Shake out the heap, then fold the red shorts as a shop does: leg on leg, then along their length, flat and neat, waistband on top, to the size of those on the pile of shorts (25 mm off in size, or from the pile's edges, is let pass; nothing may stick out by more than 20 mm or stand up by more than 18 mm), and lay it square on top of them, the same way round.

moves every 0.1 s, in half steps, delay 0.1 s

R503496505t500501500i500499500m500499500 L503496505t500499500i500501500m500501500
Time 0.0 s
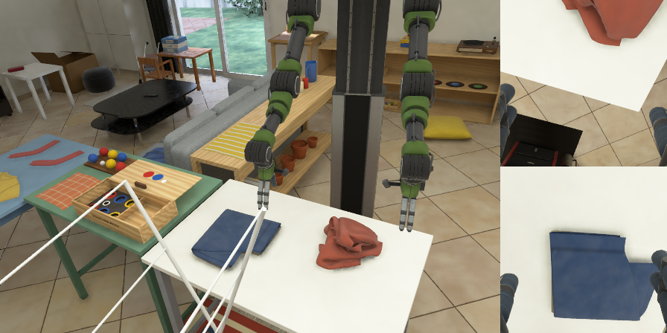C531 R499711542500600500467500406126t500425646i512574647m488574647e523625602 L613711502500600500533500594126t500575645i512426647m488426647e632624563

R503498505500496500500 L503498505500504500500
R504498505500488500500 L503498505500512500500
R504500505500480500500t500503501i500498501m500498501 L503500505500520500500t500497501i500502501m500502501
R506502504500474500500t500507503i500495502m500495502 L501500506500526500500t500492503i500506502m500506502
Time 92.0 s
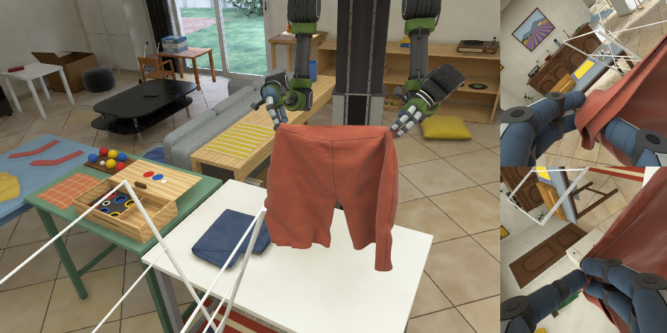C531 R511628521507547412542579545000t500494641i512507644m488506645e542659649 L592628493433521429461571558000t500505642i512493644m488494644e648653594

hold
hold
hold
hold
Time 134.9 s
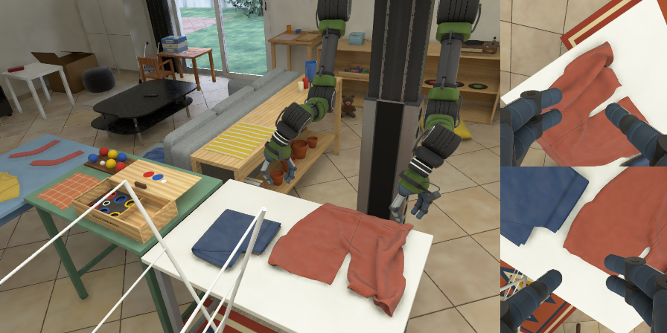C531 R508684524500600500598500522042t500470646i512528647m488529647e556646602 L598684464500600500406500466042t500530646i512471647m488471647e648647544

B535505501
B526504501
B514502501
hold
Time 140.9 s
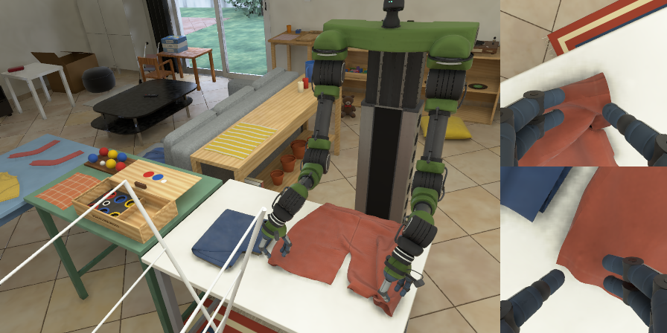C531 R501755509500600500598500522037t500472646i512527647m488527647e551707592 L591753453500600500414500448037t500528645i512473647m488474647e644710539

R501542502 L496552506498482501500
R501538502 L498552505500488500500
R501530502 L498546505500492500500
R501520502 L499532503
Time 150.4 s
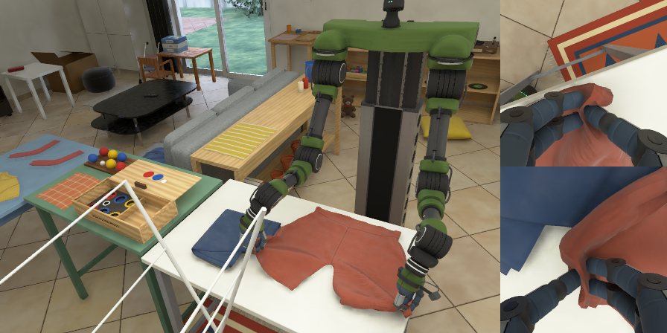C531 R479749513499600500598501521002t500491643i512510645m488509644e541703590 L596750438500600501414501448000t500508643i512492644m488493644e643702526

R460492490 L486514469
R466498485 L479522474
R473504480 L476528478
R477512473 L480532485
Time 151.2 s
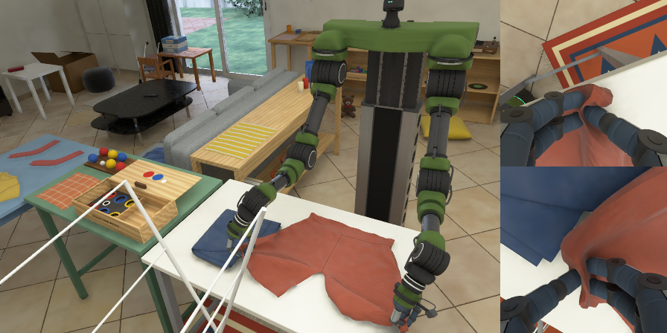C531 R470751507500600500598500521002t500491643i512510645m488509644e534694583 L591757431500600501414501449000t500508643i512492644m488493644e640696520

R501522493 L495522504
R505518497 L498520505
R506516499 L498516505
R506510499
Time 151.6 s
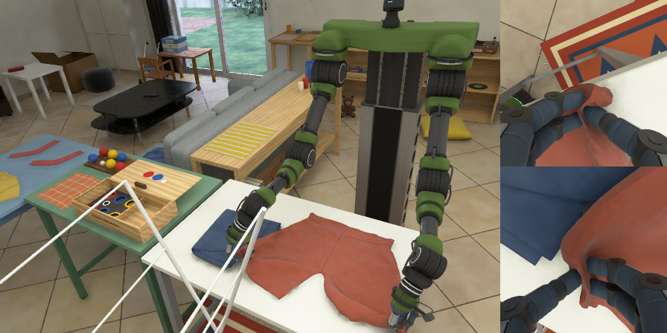C531 R469755505499600500598501521002t500491643i512510645m488509644e534693582 L591761431500600500414500449000t500508643i512492644m488493644e639696520

R504506500 L500506504
hold
hold
hold
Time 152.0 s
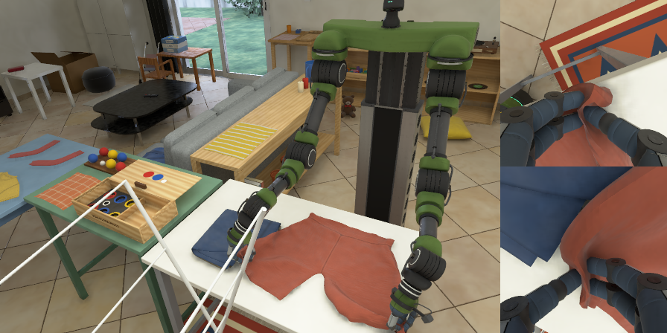C531 R470756505499600500598501521002t500491643i512510645m488509644e534693582 L590762432500600500414500449000t500508643i512492644m488493644e639696520

hold
hold
hold
L502496504
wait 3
L500486504
L500472504500502500500
L500456504
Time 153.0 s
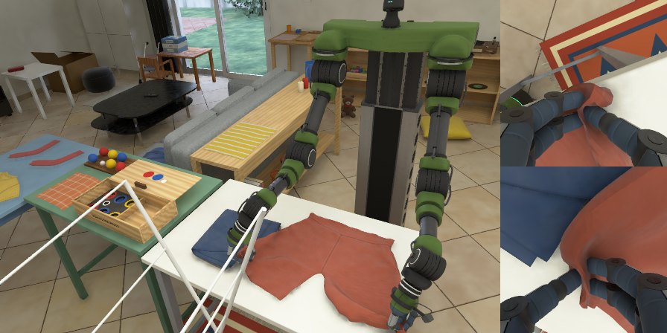C531 R470756505499600500598501521002t500491643i512510645m488509644e534693582 L590761432500600500414500449000t500508643i512492644m488493644e639696520

L499442507500504500500
L497430508500504500500
L496420511500504500500
L496414515498504501500
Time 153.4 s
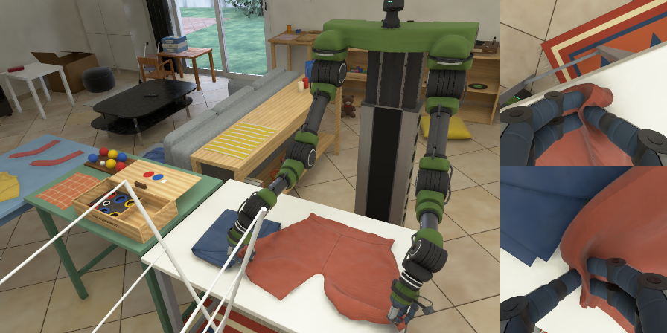C531 R470756505499600500598501521002t500491643i512510645m488509644e534693582 L590751433500600500413500451000t500508643i512492644m488493644e639697521

L495410518496506502500
L493408523493506503500
L493406528490506507500
L491410533490506507500
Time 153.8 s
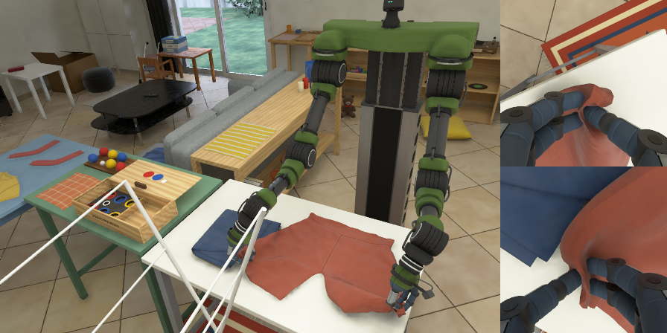C531 R470756505499600500598501521002t500491643i512510645m488509644e534693582 L589738435498600497412497453000t500508643i512492644m488494644e640699523

L491416537490506507500
L489422538490504507500
L490430536490504507500
L491442533491504504500
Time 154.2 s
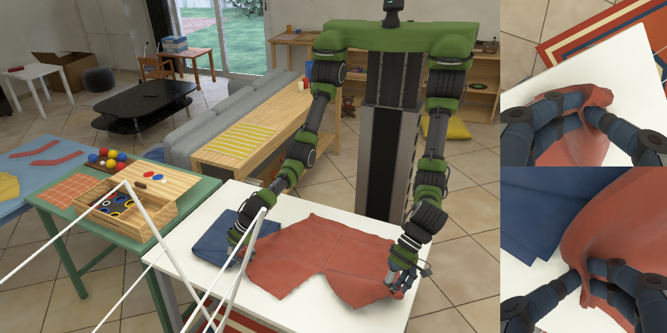C531 R470756505499600500598501521002t500491643i512510645m488509644e534693582 L587727440495600492411492456000t500508643i512492644m488494644e640701526

L493454528
L496470520496502502500
hold
hold
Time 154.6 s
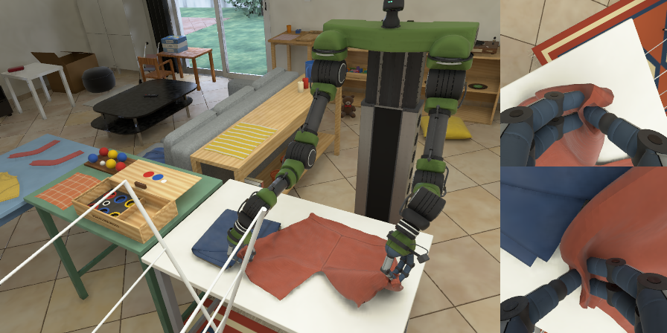C531 R470756505499600500598501521002t500491643i512510645m488509644e534693582 L586720444493599488410489458000t500508643i512492644m488494644e640703529

L501496502
hold
hold
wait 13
L486484504498500501500
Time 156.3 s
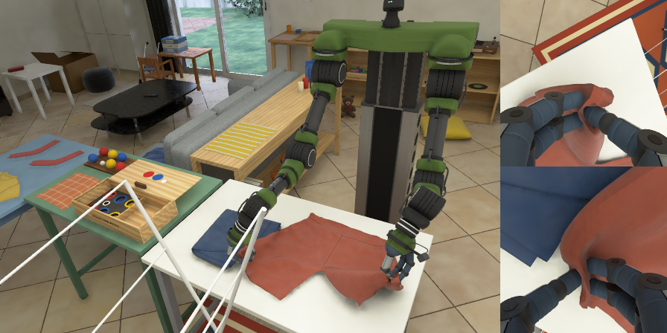C531 R470756505499600500598501521002t500491643i512510645m488509644e534693582 L586720444493599489410489458000t500508643i512492644m488494644e640703528

L470470507497500504500
L458458509494500505500
L454456510494500505500
L457460511491500504500
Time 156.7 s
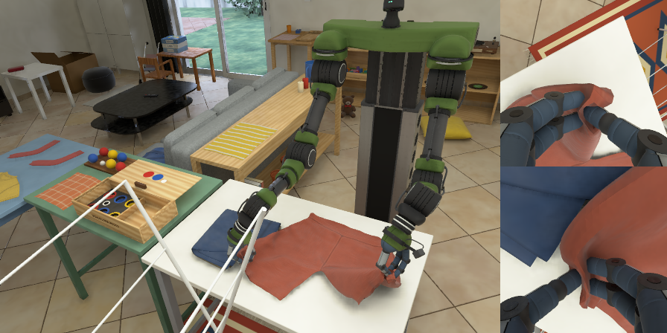C531 R470756505499600500598501521002t500491643i512510645m488509644e534693582 L582716444491599487410487458000t500508643i512492644m488493644e638702528

L465466510494500505500
hold
L493494503498498501500
L508512503504498498500
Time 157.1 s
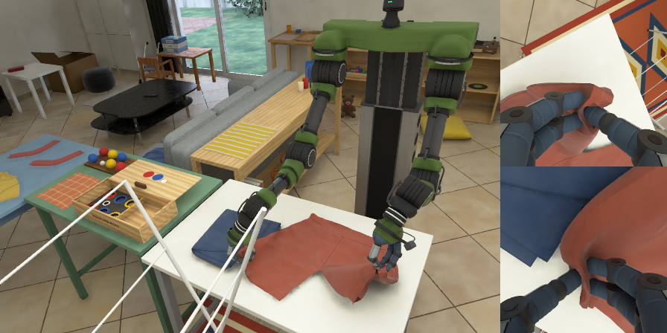C531 R470756505499600500598501521002t500491643i512510645m488509644e534693582 L576711445489598484411483458000t500508643i512492644m488493644e635701528

L521528503505498497500
L533546504507498497500
L542558505509498496500
L548570504508498494500
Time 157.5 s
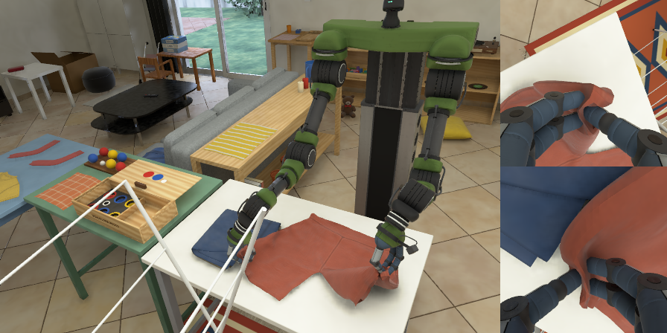C531 R470756505499600500598501521002t500491643i512510645m488509644e534693582 L580717446491599487411486457000t500508643i512492644m488493644e637703529

L553578504508498494500
L553584504508496494500
L551584505509496496500
L546582505509496496500
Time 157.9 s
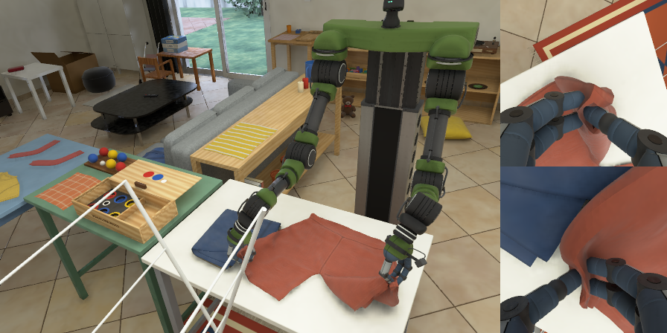C531 R470756505499600500598501521002t500491643i512510645m488509644e534693582 L588730446495599491411491455000t500508642i512492644m488493644e642706532

L543580502507496497500
L538580502506496495500
L538580500506496495500
L534580502506496495500
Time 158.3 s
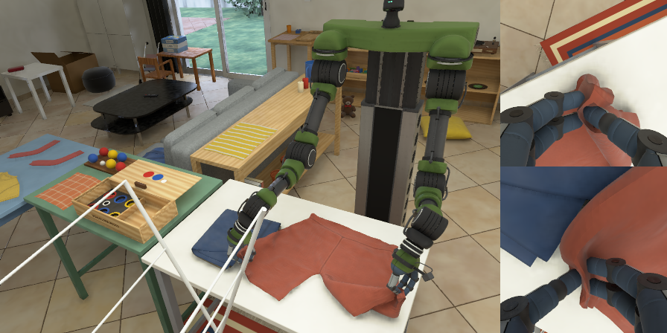C531 R470756505499600500598501521002t500491643i512510645m488509644e534693582 L594742446497600495412495452000t500508642i512492644m488493644e645708534

L532578503505496497500
L525570502505494497500
L520562500505494497500
L507554492
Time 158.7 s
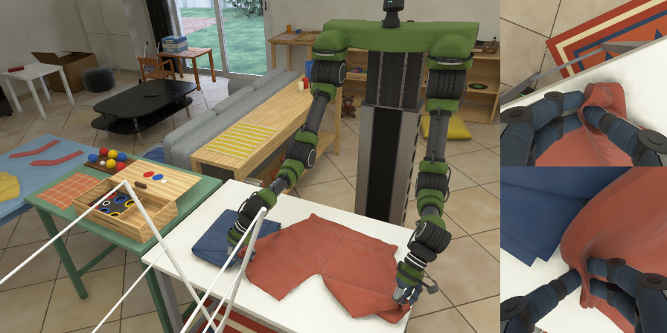C531 R470756505499600500598501521002t500491643i512510645m488509644e534693582 L599754446499600499413498450000t500508642i512492644m488493644e647709535

L494544483
L480534467
L472524458
L467516453
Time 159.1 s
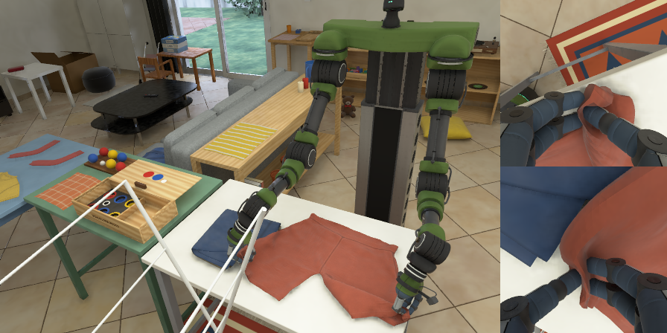C531 R470756505499600500598501521002t500491643i512510645m488509644e534693582 L597760443499600500414500449000t500508642i512492644m488493644e646708533

L468508455
L470502459
R502498504 L472500464
L480498476
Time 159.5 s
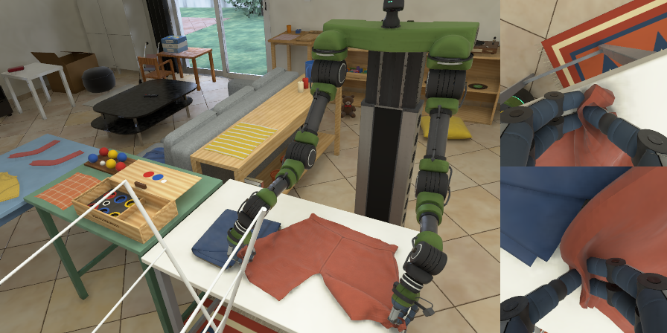C531 R470756505499600500598501521002t500491643i512510645m488509644e534693582 L592762435500600500414500449000t500508642i512492644m488493644e641700524

L488498488
hold
hold
hold
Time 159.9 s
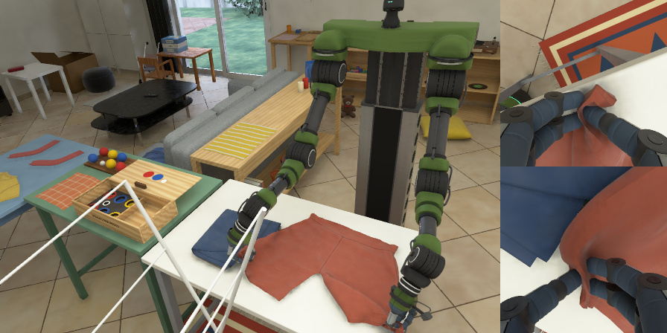C531 R470756505499600500598501521002t500491643i512510645m488509644e534693582 L590762433499600500414499449000t500508642i512492644m488493644e640698522

hold
L495498498496500502500
L490498493493500503500
L483498488489502505500
L476498482486502509500
L472496478483502510500
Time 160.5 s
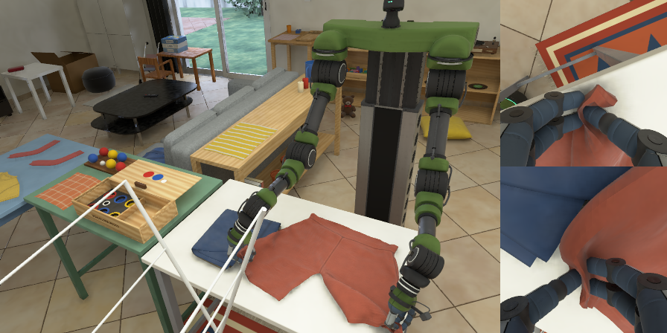C531 R470756505499600500598501521002t500491643i512510645m488509644e534693582 L588762432498600496414496450000t500508642i512492644m488493644e639698522

L468496475481502511500
L470496474479502512500
L471496476481504511500
L475498481483502510500
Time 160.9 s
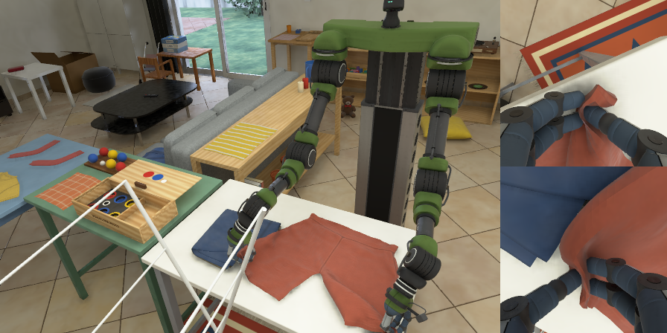C531 R470756505499600500598501521002t500491643i512510645m488509644e534693582 L584762428493599488414488451000t500508642i512492644m488493644e639698522

L480498485486502507500t500478487
L487498491t500484492i500512495m500511495
Lt500499499i500500499m500499500
Lt500509503i500492502m500491503
